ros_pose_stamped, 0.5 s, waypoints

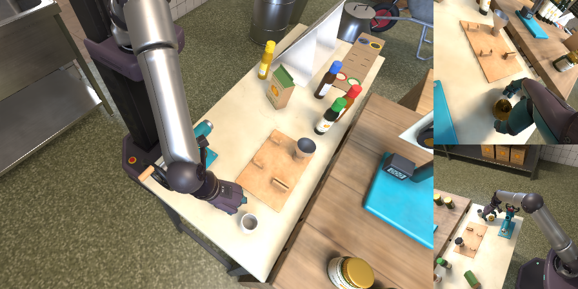R 598 -261 23, -15 -1 -99, 85 50 -13, 59, tips 15 9 124, 24 83 125, 6 83 125, -10 40 66, -21 39 60. Base. Camera 677 -454 649, -26 46 -85, 83 55 4
pose: {position: {x: 0.5976, y: -0.2608, z: 0.0231}, orientation: {x: -0.497, y: -0.865, z: 0.042, w: 0.061}}
gripper: {position: 0.0589}
thumb: {thumb_x: 0.0149, thumb_y: 0.0093, thumb_z: 0.1241}
index: {index_x: 0.0236, index_y: 0.0832, index_z: 0.1252}
middle: {middle_x: 0.0063, middle_y: 0.0833, middle_z: 0.1252}
ring: {ring_x: -0.0099, ring_y: 0.0402, ring_z: 0.0659}
little: {little_x: -0.0211, little_y: 0.0388, little_z: 0.0598}
base: {forward: 0.0000, left: 0.0000, turn_left: 0.000}

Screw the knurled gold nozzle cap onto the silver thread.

pose: {position: {x: 0.5959, y: -0.2619, z: 0.0171}, orientation: {x: -0.496, y: -0.867, z: 0.020, w: 0.037}}
gripper: {position: 0.0252}
thumb: {thumb_x: 0.0172, thumb_y: 0.0446, thumb_z: 0.1170}
index: {index_x: 0.0226, index_y: 0.0645, index_z: 0.1232}
middle: {middle_x: 0.0063, middle_y: 0.0661, middle_z: 0.1210}
ring: {ring_x: -0.0099, ring_y: 0.0402, ring_z: 0.0618}
little: {little_x: -0.0202, little_y: 0.0393, little_z: 0.0557}
base: {forward: 0.0000, left: -0.0002, turn_left: -0.001}
